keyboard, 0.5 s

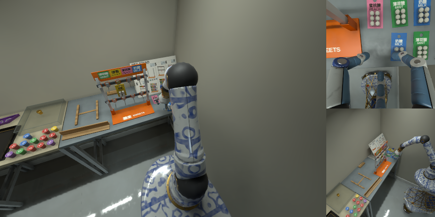R 1 655 630, -12 94 32, 97 19 -18, 59, tips 0 -37 146, 33 19 147, -33 19 146. Base. Head -22 48. Camera 739, 0 74 67, 100 0 0

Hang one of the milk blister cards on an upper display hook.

> d48 f23 w26 k16 l5 x1
